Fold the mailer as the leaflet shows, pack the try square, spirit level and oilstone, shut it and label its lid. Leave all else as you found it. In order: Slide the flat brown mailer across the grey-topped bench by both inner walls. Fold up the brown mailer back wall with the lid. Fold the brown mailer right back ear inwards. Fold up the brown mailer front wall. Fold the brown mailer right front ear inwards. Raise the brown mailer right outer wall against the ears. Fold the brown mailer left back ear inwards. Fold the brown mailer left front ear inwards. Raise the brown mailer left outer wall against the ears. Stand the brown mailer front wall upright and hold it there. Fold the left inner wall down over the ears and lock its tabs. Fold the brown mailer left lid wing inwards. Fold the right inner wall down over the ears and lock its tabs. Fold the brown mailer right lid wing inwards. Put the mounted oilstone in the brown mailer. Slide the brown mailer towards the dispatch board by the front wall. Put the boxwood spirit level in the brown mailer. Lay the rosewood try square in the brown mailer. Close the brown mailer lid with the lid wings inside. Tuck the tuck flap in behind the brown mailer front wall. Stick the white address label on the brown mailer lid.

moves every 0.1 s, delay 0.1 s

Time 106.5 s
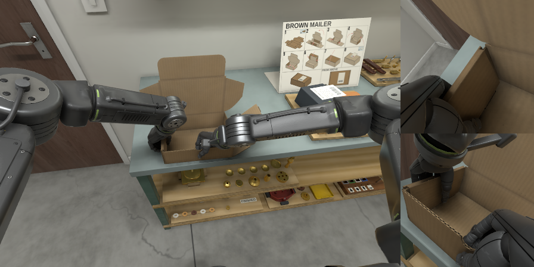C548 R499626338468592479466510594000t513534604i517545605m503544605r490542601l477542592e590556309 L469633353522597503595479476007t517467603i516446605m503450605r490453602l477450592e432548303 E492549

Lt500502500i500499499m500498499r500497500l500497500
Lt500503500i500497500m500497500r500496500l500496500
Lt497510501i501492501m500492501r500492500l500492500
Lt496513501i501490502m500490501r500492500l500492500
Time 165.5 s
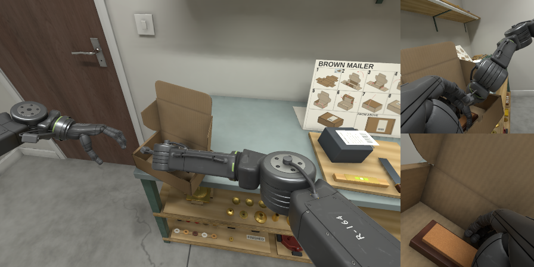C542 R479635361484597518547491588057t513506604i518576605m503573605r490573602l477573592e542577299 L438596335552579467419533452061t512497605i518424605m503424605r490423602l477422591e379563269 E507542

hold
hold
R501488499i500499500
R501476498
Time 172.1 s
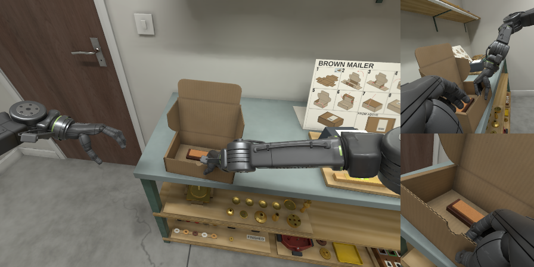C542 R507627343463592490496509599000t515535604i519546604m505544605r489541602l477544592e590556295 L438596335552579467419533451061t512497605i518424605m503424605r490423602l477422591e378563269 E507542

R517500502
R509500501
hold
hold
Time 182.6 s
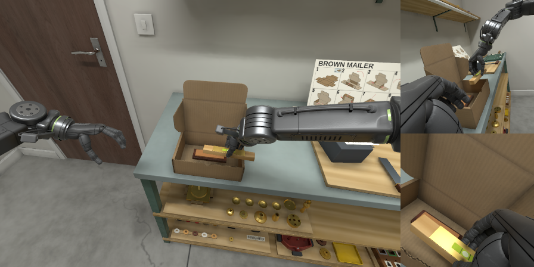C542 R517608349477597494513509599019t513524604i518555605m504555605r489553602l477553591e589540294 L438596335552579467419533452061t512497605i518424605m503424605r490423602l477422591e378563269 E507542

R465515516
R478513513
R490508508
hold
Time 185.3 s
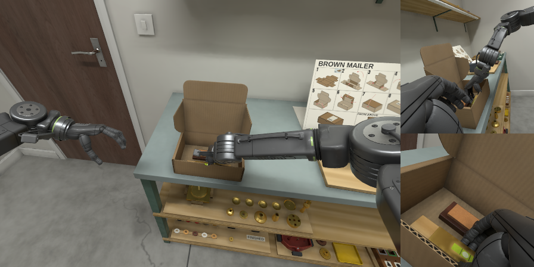C542 R507634354477597493506508599019t512523604i518555605m504554605r489553602l477553591e577557300 L438596335552579467419533452061t512497605i518424605m503424605r490423602l477422591e378563269 E507542

Rt500499500i500501500m500501500r500501500l500501500
Rt500499500m500502500r500502500l500502500
Rt499499500i500502500m500503500r500502500l500503500
Rt500499500i500503500m500504500r500503500l500503500
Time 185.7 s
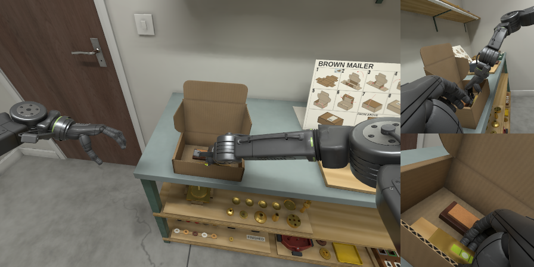C542 R507634354477597493506508599023t512521605i518556605m504555605r489555602l477555591e577557300 L438596335552579467419533452061t512497605i518424605m503424605r490423602l477422591e378563269 E507542

Rt500496500i500505500m500506501r500506500l500506500
Ri500503500m500506501l500507500
Rt500496500m500506501
Rt501497500m500505500
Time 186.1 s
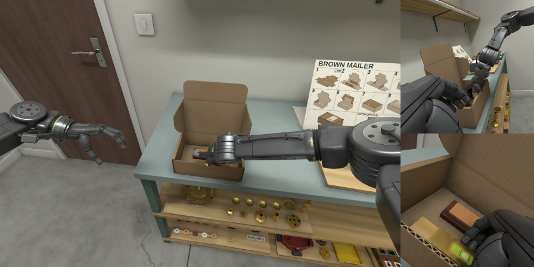C542 R507634354477597493506508599030t512518604i518560605m504561605r489561602l477562591e577557300 L438596335552579467419533452061t512497605i518424605m503424605r490423602l477422591e378563269 E507542

hold
hold
hold
hold
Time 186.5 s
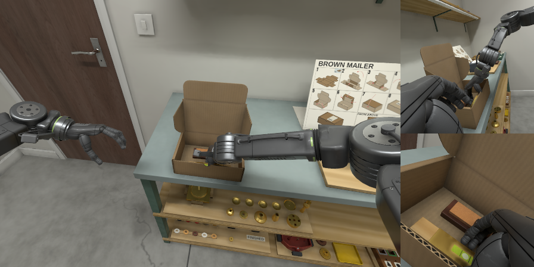C542 R507634354477597493506509599032t513517604i518560605m504563605r489561602l477563591e577557300 L438596335552579467419533452061t512497605i518424605m503424605r490423602l477422591e378563269 E507542

R500486499m499501500e500490501
R501471498m499500500e502479499
R502454495m500498500
R506446490t500501500
R516444484m501498500
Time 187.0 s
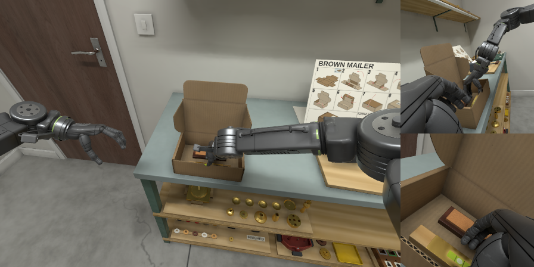C542 R508623354477597494507508599033t513516604i518560605m503562605r489561602l477563591e579548299 L438596335552579467419533451061t512497605i518424605m503424605r490423602l477422591e378563268 E507542

R530449478m500499500e534465480
R546462478499500498500
R558476481500501495500
R565487485500501494500
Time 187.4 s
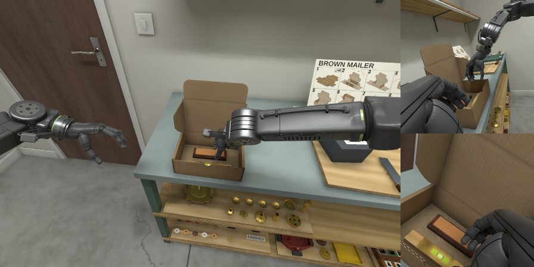C542 R518608348478597494507508599031t513517604i518560605m503561605r489561602l477563591e592538291 L438596335552579467419533452061t512497605i518424605m503424605r490423602l477422591e379563269 E507542

R568493488500502493500e541493468
R569496490499502493500e539495466
R569496491499502493500e536496465
R570497492500501493500e534499464
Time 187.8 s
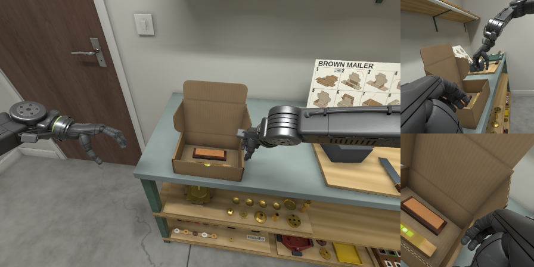C542 R541605344485599495509507599031t513517604i518560605m503561605r489561602l477563591e606536280 L438596335552579467419533452061t512497605i518424605m503424605r490423602l477422591e378563269 E507542

R570497493500501493500
R570498494500501493500
R569497496500502493500
R569498497500502494500e523514467
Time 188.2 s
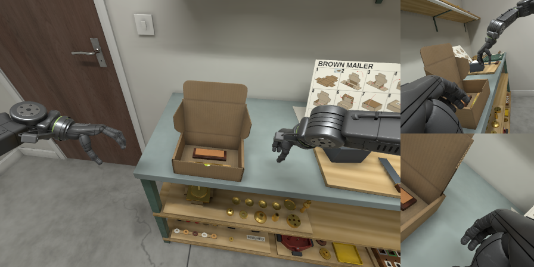C542 R567604342493600495511506599031t513517604i518560605m503561605r489561602l477563591e617538267 L438596335552579467419533452061t512497605i518424605m503424605r490423602l477422591e378563269 E507542

R569498498500502494500e521514467
R570499498500501494500
R570499498500501494500
R569499497500501494500
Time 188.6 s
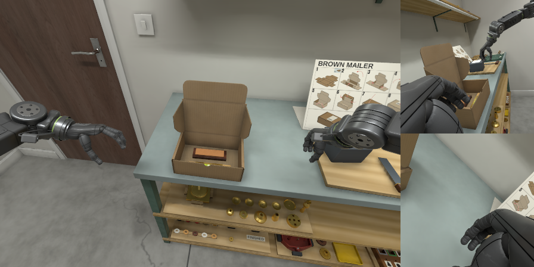C542 R588604342499600495513505599031t513517604i518560605m503561605r489561602l477563591e624543256 L438596335552579467419533452061t512497605i518424605m503424605r490423602l477422591e378563269 E507542

R568499495500502494500t500499500i500502500m500501500r500501500l500501500
R568499493500502493500
R568499491501502493500t500498500i500503500m500503500r500503500l500503500
R568500489501502493500m500502500
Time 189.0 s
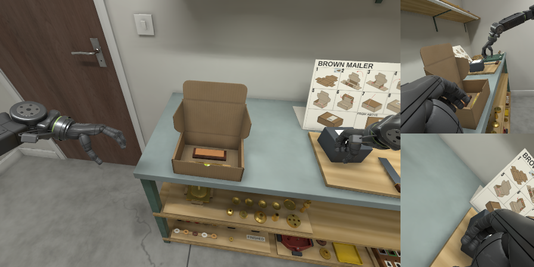C542 R615604341507600495515504599034t513516604i518562605m503562605r489563602l477564591e627546247 L438596335552579467419533452061t512497605i518424605m503424605r490423602l477422591e378563269 E507542

R568500487501502493500t500497500i500502500m500502500r500503500l500503500
R567501485500502493500t500497500i500503500m500502500r500502500l500503500
R566501483500501493500m500502500r500502500
R566501482500501493500t500497500i500503500m500504500r500503500l500503500
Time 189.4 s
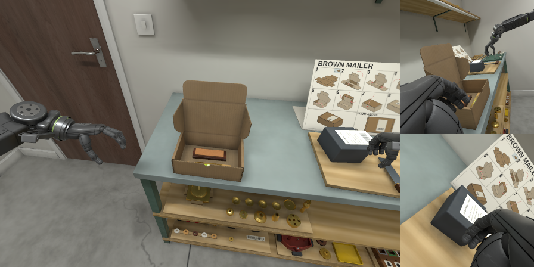C542 R635604337513599495517502598039t513514604i518565605m503565605r489565602l477567591e629550241 L438596335552579467419533452061t512497605i518424605m503424605r490423602l477422591e378563269 E507542

R566502481500502492500m500502500
R565505482501502493500t500496500i500503500m500503500r500503500l500503500
R562508483501502494500
R552512487t500498500
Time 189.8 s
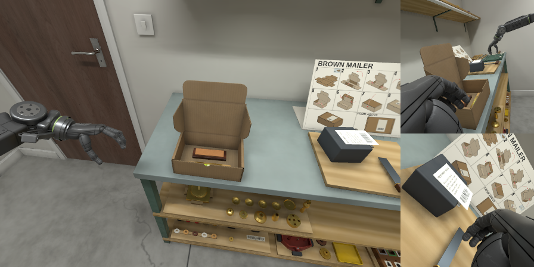C542 R660606331521598495519501598046t513510605i518568605m503568605r489569602l477571591e629552238 L438596335552579467419533452061t512497605i518424605m503424605r490423602l477422591e378563269 E507542

R540514491500500497500
R523511496500500498500
R510505498
hold
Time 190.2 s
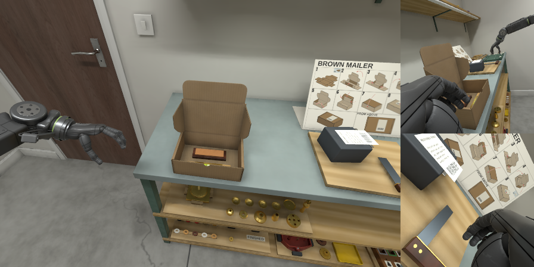C542 R671610329523597495520500598047t513509605i518569605m503569605r489569602l477571591e629553240 L438596335552579467419533451061t512497605i518424605m503424605r490423602l477422591e378563269 E507542

hold
hold
R500499499
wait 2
R499511499500499500500e498499504
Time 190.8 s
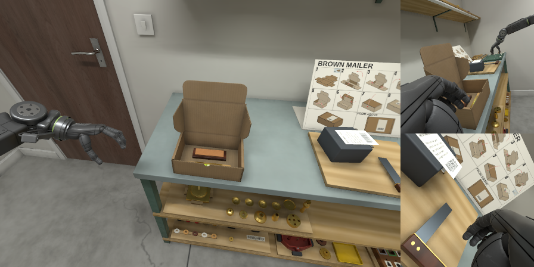C542 R671610328524597495520500598047t513509605i518569605m503569605r489569602l477571591e629553240 L438596335552579467419533452061t512497605i518424605m503424605r490423602l477422591e378563269 E507542

R499523499500498500500e499501509
R499535500
R499539500
R499537499
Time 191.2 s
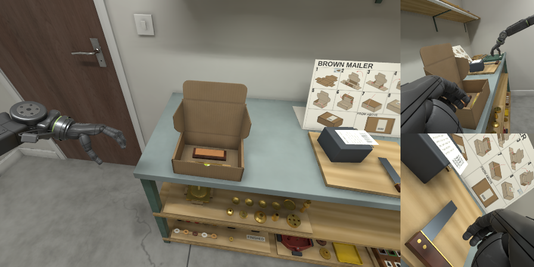C542 R671618329524597496518500598047t513509605i518569605m503569605r489569602l477571591e629554243 L438596335552579467419533452061t512497605i518424605m503424605r490423602l477422591e378563269 E507542

R499530499
R499523499
R499518499
R499512499
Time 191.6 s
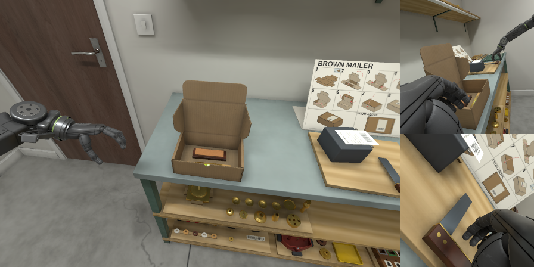C542 R671629329524597496518500598047t513509605i518569605m503569605r489569602l477571591e628557246 L438596335552579467419533452061t512497605i518424605m503424605r490423602l477422591e378563269 E507542

hold
hold
Rt500503500i500497500m500497500r500497500l500496500
Rt500509500i500492500m500492500r500491500l500491500
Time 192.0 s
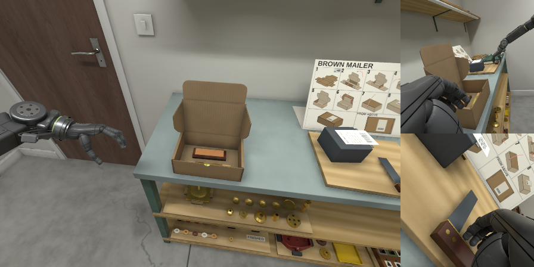C542 R671631329524597496518500598047t513509605i518569605m503569605r489569602l477571591e628557246 L438596335552579467419533452061t512497605i518424605m503424605r490423602l477422591e378563269 E507542

Rt500512500i500488500m500488500r500488500l499487500
Rt500512500i500488500m500488500r500488500l499488500
Rt500505500i500497500m500498500r500495500l500495500
Rt501506498i500497499m500500499r500497500l500498500
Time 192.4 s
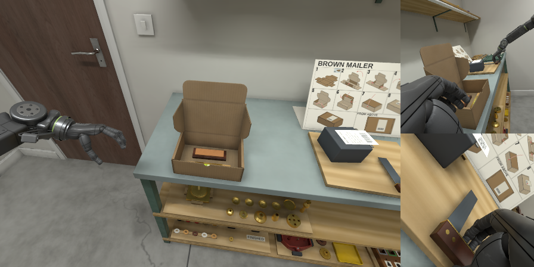C542 R671631329524597496518500598024t513521605i518557606m503557605r489556603l477557592e628557246 L438596335552579467419533452061t512497605i518424605m503424605r490423602l477422591e378563269 E507542

Rt502520493i499491497m500497498
Rt503531486i499484494m501493497r501494498
Ri499483494m501492498r501493498
Rt503530486i499479493m501489497l500497500
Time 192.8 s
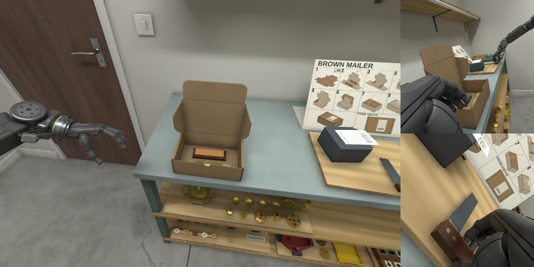C542 R671631329524597496518500598020t514525603i517558605m504557604r489556602l477557592e628557246 L438596335552579467419533452061t512497605i518424605m503424605r490423602l477422591e378563269 E507542

hold
Rl500497500
Rt501530486i501479492
hold
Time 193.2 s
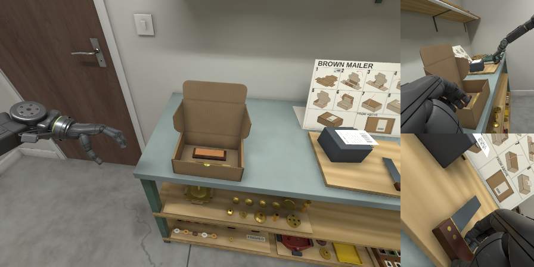C542 R671631329524597496518500598020t515524604i516557605m504556605r489554602l477553592e628557246 L438596335552579467419533452061t512497605i518424605m503424605r490423602l477422591e378563269 E507542

hold
hold
Rt499530486i499481493m500491497
R498499499
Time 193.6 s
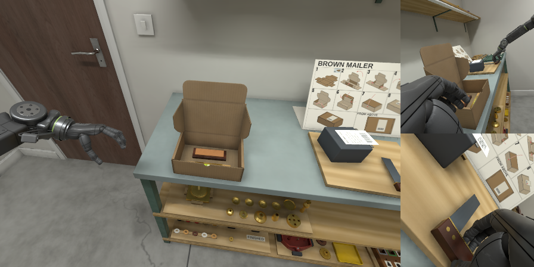C542 R671631329524597496518500598020t515524604i518557605m504556605r490554602l477553592e628557246 L438596335552579467419533452061t512497605i518424605m503424605r490423602l477422591e378563269 E507542

Rt499529487
hold
Rt499528488i499482494m500492497
hold
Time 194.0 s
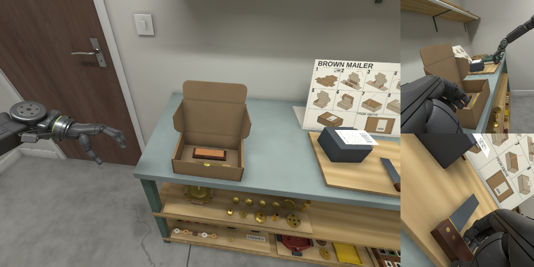C542 R670631329524597496518500598020t514524604i519557605m504556605r490554602l477553592e628557246 L438596335552579467419533452061t512497605i518424605m503424605r490423602l477422591e378563269 E507542

Rt499527489
Ri498483494r500496499
R499494499t499526489
R499484499
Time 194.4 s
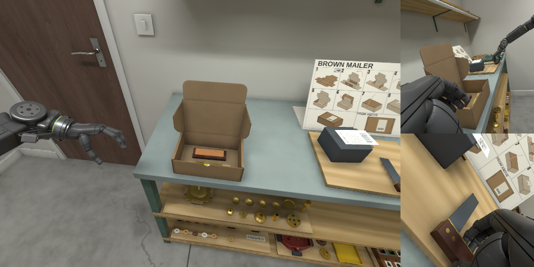C542 R670630329524597496518500598020t513524604i517557605m503556605r489554602l477553592e628557246 L438596335552579467419533452061t512497605i518424605m503424605r490423602l477422591e378563269 E507542

R499470499
R499455499
R496445500500499500500
R490439502500497500500
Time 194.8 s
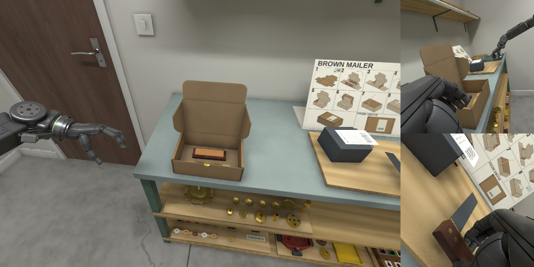C542 R670616329524597496517500598020t513524604i517557605m503556605r489553602l477553592e629554242 L438596335552579467419533452061t512497605i518424605m503424605r490423602l477422591e378563269 E507542

R476448504500493500500
R458466508500486500500
R443484511500481500500
R434494514500478500500m500491496
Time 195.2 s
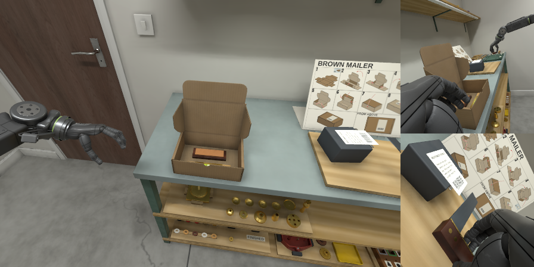C542 R659605331524597499505500600020t513524604i517557605m503556605r489553602l477553592e629552237 L438596335552579467419533452061t512497605i518424605m503424605r490423602l477422591e378563269 E507542

R431498514500478501500
R429499514500477501500e498495507
R429500513500477501500
R429500512500477501500
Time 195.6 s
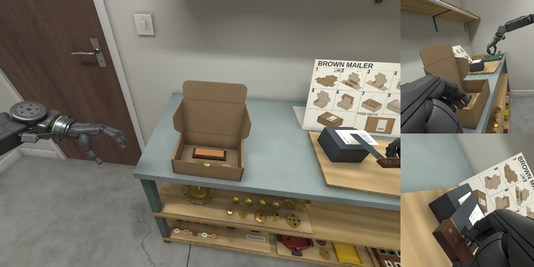C542 R636604336524597505479500598020t513524604i517557605m503556605r489553602l477553592e629551238 L438596335552579467419533452061t512497605i518424605m503424605r490423602l477422591e378563269 E507542

R429500510500477501500
R428499507500477501500
R428499504500477501500
R428500502500478501500e495494520
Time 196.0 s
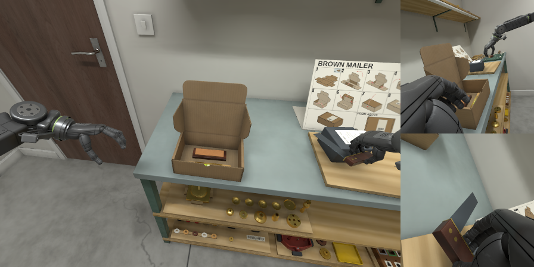C542 R609604340521597512451500587020t513524604i517557605m503556605r489553602l477553592e629550242 L438596335552579467419533452061t512497605i518424605m503424605r490423602l477422591e378563269 E507542

R428500500500478501500e494492522
R428499497500478500500e493491523
R428500495500477501500
R428499494500477501500i500483494m501490495
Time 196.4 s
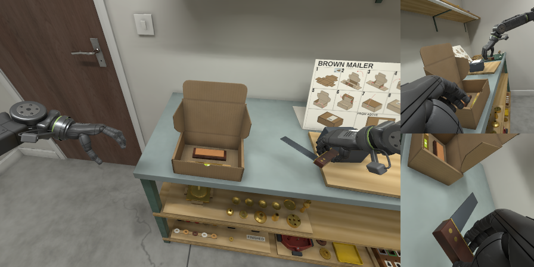C542 R588604340519597516433500574020t513524604i517557605m503556605r489553602l477553592e627548249 L438596335552579467419533452061t512497605i518424605m503424605r490423602l477422591e378563269 E507542

R428500494500477501500
R428500495500478501500e485493535
R428502497500478501500t500527489e482493538
R429502500500478501500t501528488i500482494e477494543
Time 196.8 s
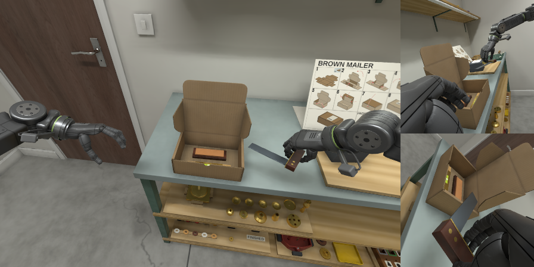C542 R561604338513597521414500552020t512524604i518556605m504556605r489553602l477553592e622545260 L438596335552579467419533452061t512497605i518424605m503424605r490423602l477422591e378563269 E507542

R429503503500479501500e472495546
R429504507500480501500
R430506510500480501500
R431507513500480501500
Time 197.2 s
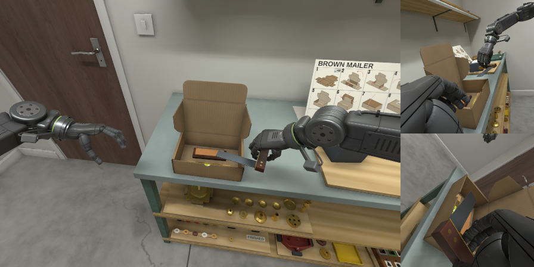C542 R538606341508597523405500530020t512523604i519556605m504556605r489554602l477553592e612544276 L438596335552579467419533452061t512497605i518424605m503424605r490423602l477422591e378563269 E507542

R436509518500483501500i498484494e455511546
R445512524500487501500e455515541
R458514528501492501500e458515534
R471515529
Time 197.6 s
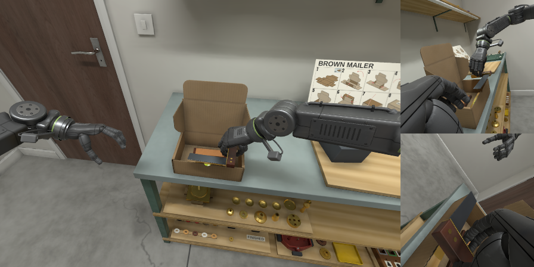C542 R521609348504597523401501516020t512524604i518556605m504556605r489553602l477553592e598548289 L438596335552579467419533452061t512497605i518424605m503424605r490423602l477422591e378563269 E507542

R483512523501498501500
R492507513
R497503505
hold
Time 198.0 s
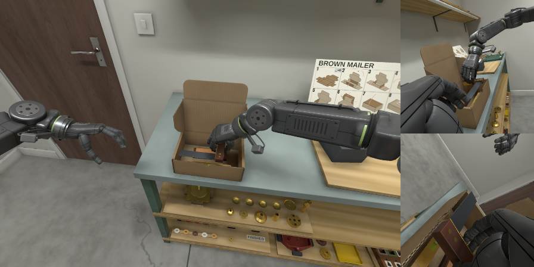C542 R517612355503597524401500515020t512524604i518556605m504556605r489553602l477553592e592552294 L438596335552579467419533452061t512497605i518424605m503424605r490423602l477422591e378563268 E507542

hold
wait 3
R502499498
hold
Ri499483494m500489495
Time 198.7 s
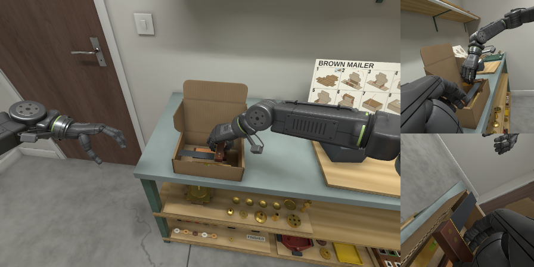C542 R517613355503597524401500515020t512524604i518556605m504556605r489553602l477553592e592552294 L438596335552579467419533452061t512497605i518424605m503424605r490423602l477422591e378563268 E507542

hold
R501499499
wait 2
R502509503500499500500
R503519506500498500500
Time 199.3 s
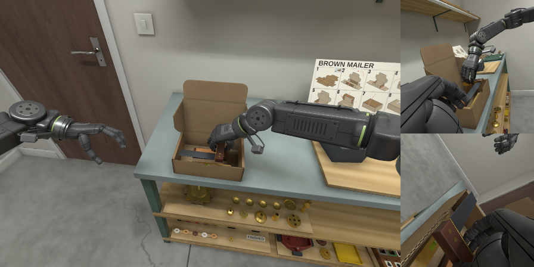C542 R517613355503597524401500514020t512524604i518556605m503556605r489553602l477553592e591552294 L438596335552579467419533452061t512497605i518424605m503424605r490423602l477422591e378563269 E507542

R504528508500497500500
R503528508
R502526505t502527489
R501522503
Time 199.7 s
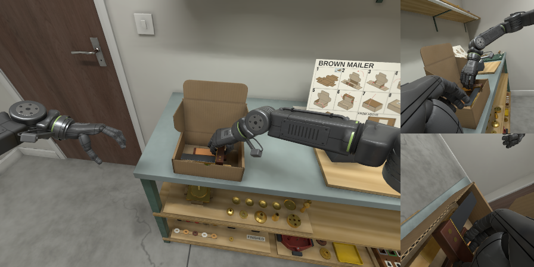C542 R518622358503597524401500512020t512524604i518556605m503556605r489553602l477553592e589560295 L438596335552579467419533451061t512497605i518424605m503424605r490423602l477422591e378563268 E507542

R501518501e494510502
R501515500
R501509499
Rt501521493i499487496m500492496r500498500
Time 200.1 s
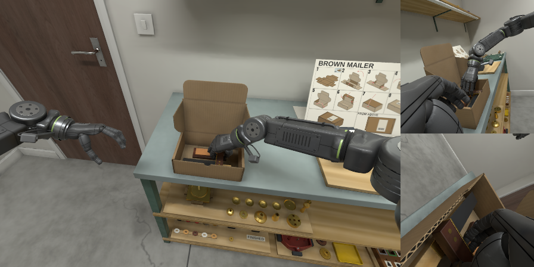C542 R518629359503597524401500512020t513523604i518556605m503556605r489553602l477553592e588563295 L438596335552579467419533452061t512497605i518424605m503424605r490423602l477422591e378563268 E507542

Rt500508498i500495499m500497499r500499500
Rt500499500i500501500m500501500r500501500l500501500
Ri500501500m500502500r500502500l500502500
Rt500499500i500502500m500502500r500503500l500503500
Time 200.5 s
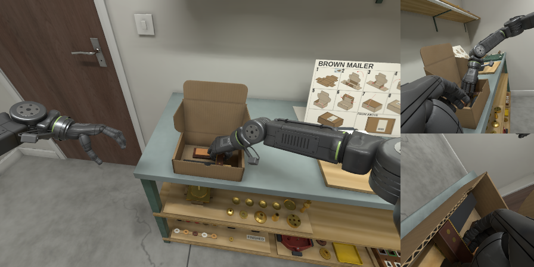C542 R518629359503597524401500512024t513521604i518558605m503557605r489553602l477554592e588564295 L438596335552579467419533452061t512497605i518424605m503424605r490423602l477422591e378563269 E507542

Rt500499500i500502500m500502500r500504500l500503500
Rt500497500i500504500m500504500r500505500l500504500
Rt500497499i500502500m500502500r500503500
Rt500497500r500504500l500504500
